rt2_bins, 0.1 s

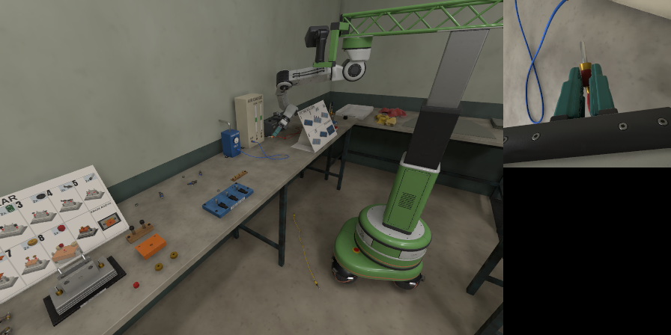R 792 58 932, 26 68 -69, 61 -67 -43, 13. Base. Camera -27 1351 1504, 55 -68 -48, -79 -61 -5

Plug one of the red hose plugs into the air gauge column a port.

0 133 133 129 133 130 116 255 128 128 128
